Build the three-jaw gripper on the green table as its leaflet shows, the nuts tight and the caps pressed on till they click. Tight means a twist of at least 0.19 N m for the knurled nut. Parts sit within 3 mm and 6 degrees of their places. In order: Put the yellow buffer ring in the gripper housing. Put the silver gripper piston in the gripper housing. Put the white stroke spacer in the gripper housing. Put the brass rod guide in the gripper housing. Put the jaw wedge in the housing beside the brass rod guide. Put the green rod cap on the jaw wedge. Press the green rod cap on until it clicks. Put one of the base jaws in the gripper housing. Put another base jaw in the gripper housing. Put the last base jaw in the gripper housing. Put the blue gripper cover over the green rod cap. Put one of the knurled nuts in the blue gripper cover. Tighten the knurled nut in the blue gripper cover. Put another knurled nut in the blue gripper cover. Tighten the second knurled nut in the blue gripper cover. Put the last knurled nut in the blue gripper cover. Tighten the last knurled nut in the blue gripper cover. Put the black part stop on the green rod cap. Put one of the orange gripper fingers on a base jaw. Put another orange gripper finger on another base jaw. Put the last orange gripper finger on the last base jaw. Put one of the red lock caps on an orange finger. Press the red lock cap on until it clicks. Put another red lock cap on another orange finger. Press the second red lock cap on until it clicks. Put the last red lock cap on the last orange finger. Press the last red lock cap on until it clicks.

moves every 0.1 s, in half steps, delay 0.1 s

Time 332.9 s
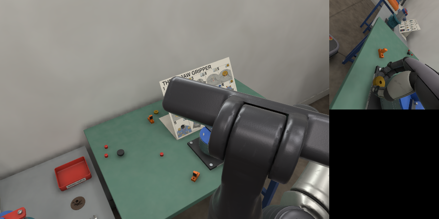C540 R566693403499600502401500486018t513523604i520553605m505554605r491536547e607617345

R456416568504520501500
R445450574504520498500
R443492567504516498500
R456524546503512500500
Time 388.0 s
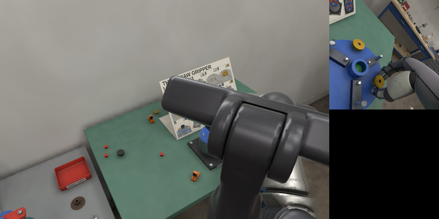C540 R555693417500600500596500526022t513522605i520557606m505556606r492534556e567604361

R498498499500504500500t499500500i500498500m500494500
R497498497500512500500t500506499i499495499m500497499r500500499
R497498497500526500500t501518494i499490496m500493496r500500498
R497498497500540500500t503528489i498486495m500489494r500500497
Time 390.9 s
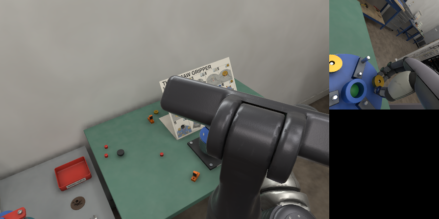C540 R555693417500600500590500457018t507523604i521555606m505553605r492537547e559616365

Rt501497500i500503500m500503500
Rt501497500i500504500m500504500
Rt504492500i500508500m500509500r500498504
R500498497t504494500i500506500m500507500r500499504
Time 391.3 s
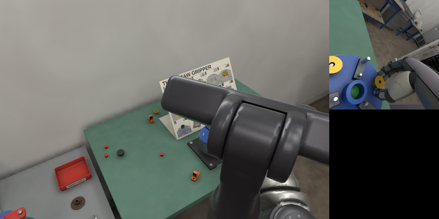C540 R555693418500600500590500456028t508519604i521560606m505558605r492536548e559616365

Rt504496500r500499504
Rt502500500r500499504
Rr500499504
R498492499
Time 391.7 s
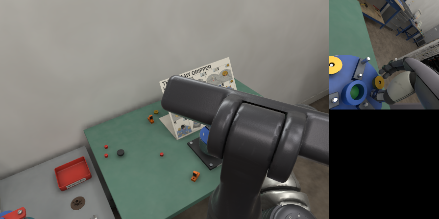C540 R555693418500600500590500456035t512515604i521563606m505563605r492534553e559616365

R498484499i499500499r500500502
R498476499
R498468496t501500500
R498460496e512482495
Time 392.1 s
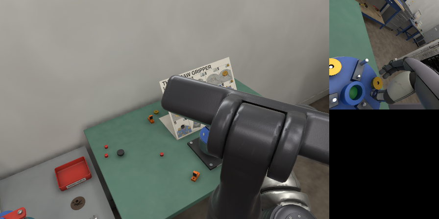C540 R555690418500600500590500456035t512516604i520563605m505563605r492534555e560614365

R498454496
R497458497
R500466497
R498478499
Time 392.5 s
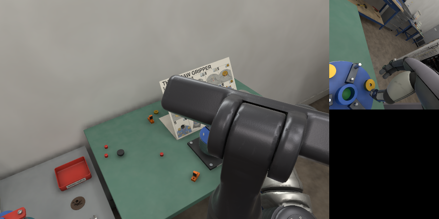C540 R555684418500600500590500456035t513516604i520563605m505563605r492534555e561611364

hold
hold
hold
R508488496502500501500i500501500m500499500
R518480494502498501500i500499500
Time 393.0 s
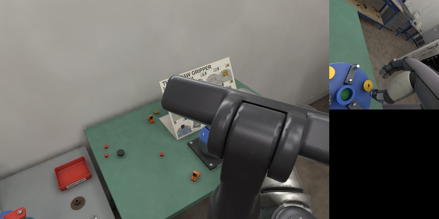C540 R555683418500600500590500456035t513516604i520563605m505563605r492534555e561610364

R534476494502496501500
R542478493
R541486495500496500500m500501500
R531494494500496500500
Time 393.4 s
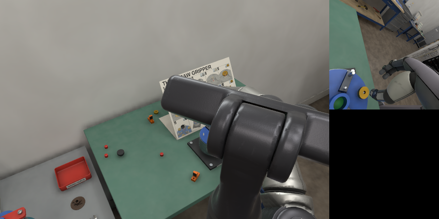C540 R561679417499600501591501458034t513516604i520562605m505562605r492534555e566607362

R518498497
hold
hold
hold
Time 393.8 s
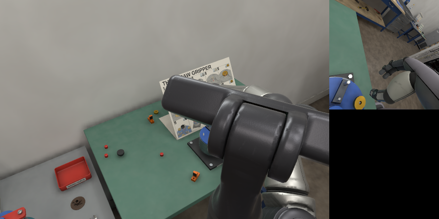C540 R564679417499600501591501459034t513516604i520562605m505563605r492534555e568606362

hold
B501499505
B502497513
B504494522
B506492532
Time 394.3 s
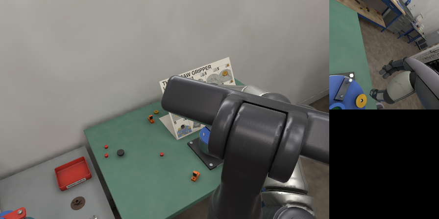C540 R561679419499600501592501461034t513516604i520562605m505563605r492534555e566606364

B508490541
B510489548
B511487556
B513486563
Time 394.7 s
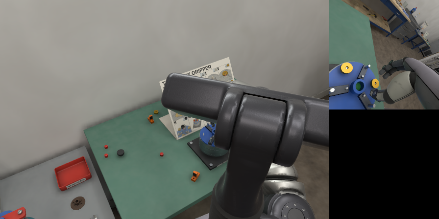C540 R545679427499600500596501473034t513516604i520562605m505563605r492534555e555606374

B514484568
B515483573
B515482577
B516482580
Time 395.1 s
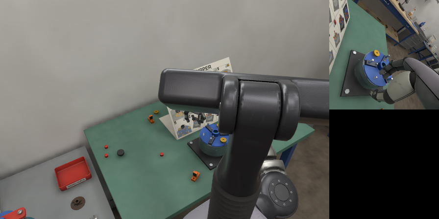C540 R517679436499600500600501494034t513516604i520562605m505563605r492534555e537606387

R498498496 B517482582
B517481582
B516481581
B516482580
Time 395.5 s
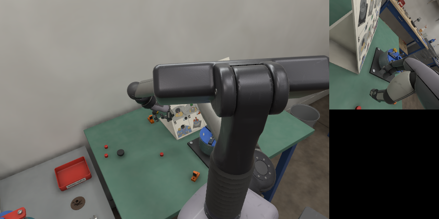C540 R482679438499600500598501519034t513516604i520562605m505563605r492534555e514606396

B516483578
B515483574
B514484568
B512485562
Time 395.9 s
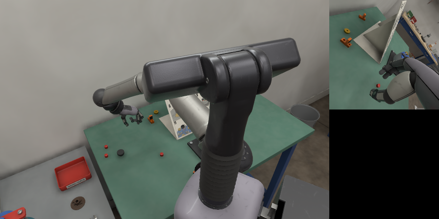C540 R450679433499600500591501540034t513516604i520562605m505563605r492534555e492606399

B511487556
B510489549
B508491541
B506492532
